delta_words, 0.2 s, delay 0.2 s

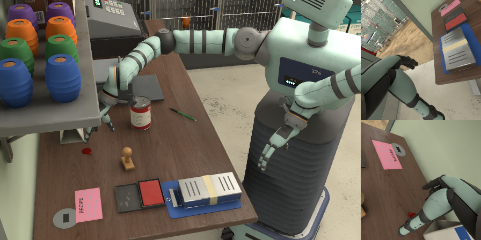R -238 857 1045, 1 100 -1, -76 0 -65, 63, tips 14 -12 103, 13 90 104, 5 38 66. L 301 795 885, 0 100 0, 72 0 70, 81, tips 13 20 98, 17 -99 98, 4 -100 99. Camera 961, 2 60 80, 100 -4 0

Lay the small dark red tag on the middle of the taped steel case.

R left 9 down 7 away 5 cw 2 close 11t499509501i499490500m500499497 L right 0t500501500i500500500m500500501
